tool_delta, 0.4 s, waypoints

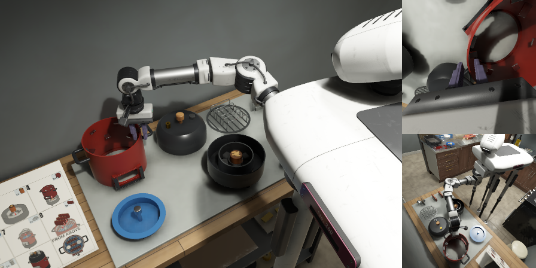R -234 789 860, 0 100 0, -100 0 -2, 25. Base. Camera 956, -2 68 74, 100 3 0

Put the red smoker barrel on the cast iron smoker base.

R499500534500500500500 B500500500
